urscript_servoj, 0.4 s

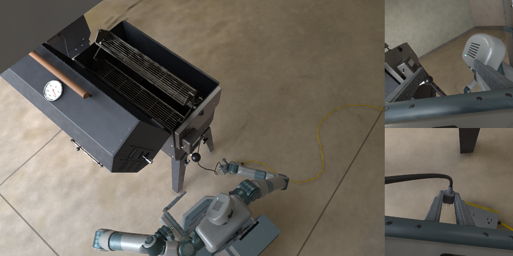R joints -23 48 -13 123 -162 64 42, 384 -402 95, 42 -5 -90, -9 -100 1, 27. L joints 109 44 -8 135 -56 66 31, 179 103 971, 10 -98 -16, -95 -5 -31, 128. Torso joints 164. Camera -14 303 2349, 33 -30 -90, -65 -76 2
servoj([-0.4022, 0.8317, -0.2336, 2.1402, -2.8310, 1.1143, 0.7392]) # right
rq_move(202) # right
servoj([1.8983, 0.7662, -0.1446, 2.3558, -0.9803, 1.1554, 0.5405]) # left
rq_move(0) # left
set_torso([0.164])

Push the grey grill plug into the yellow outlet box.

servoj([-0.5389, 0.5432, 0.0894, 2.1375, -2.8618, 1.0654, 0.3879]) # right
rq_move(255) # right
